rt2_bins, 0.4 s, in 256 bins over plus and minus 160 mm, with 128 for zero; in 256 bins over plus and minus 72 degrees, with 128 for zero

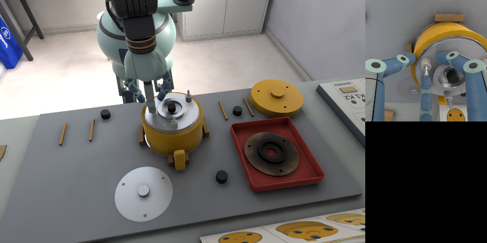R 441 35 120, 1 0 -100, 50 87 0, 38, tips 0 -27 147, 23 13 147, -23 13 146. Base. Camera 881 52 518, -66 9 -74, 16 99 -2

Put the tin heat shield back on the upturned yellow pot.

0 130 128 144 128 128 129 186 128 128 128 128 128 128 128 128 128 128 128 128
